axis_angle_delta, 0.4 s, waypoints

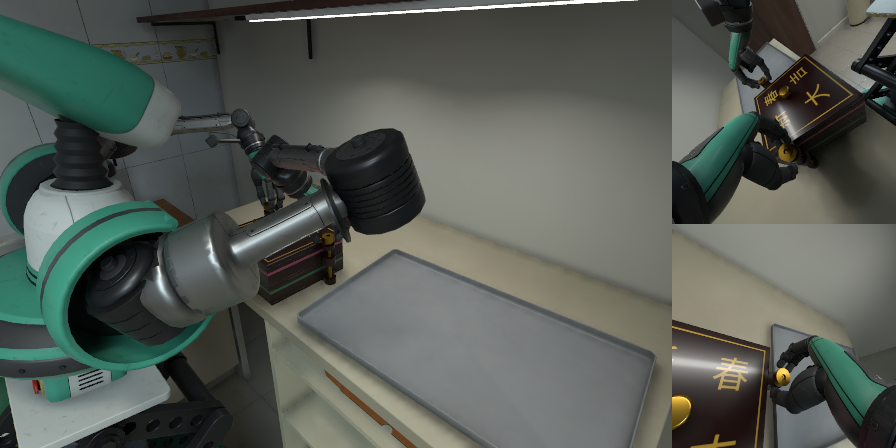R 465 -78 121, -1 0 -100, 92 -40 -1, 31, tips 16 24 124, 24 70 125, 6 71 125, -10 40 59, -22 41 53. L 478 164 119, 0 1 -100, 3 100 1, 31, tips 16 -24 124, 24 -71 126, 6 -70 125, -10 -42 58, -22 -40 53. Base. Camera -16 -643 529, 60 66 -46, 73 -68 -3

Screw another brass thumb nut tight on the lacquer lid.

right position: -0.1 -0.2 0.1; rotation: 0.02 -0.01 1.00 47.9; gripper: 3.1; thumb: 0.0 -0.1 0.0; index: 0.0 0.0 0.1; middle: 0.0 -0.1 0.0; ring: 0.0 0.0 0.4; little: 0.1 -0.2 0.5
left position: -0.2 0.0 0.1; rotation: -0.01 0.00 1.00 47.4; gripper: 3.1; thumb: 0.0 0.0 0.0; index: 0.0 0.0 0.0; middle: 0.0 0.0 0.0; ring: 0.0 0.2 0.7; little: 0.1 0.3 0.5
base: 0.0 0.0 0.0
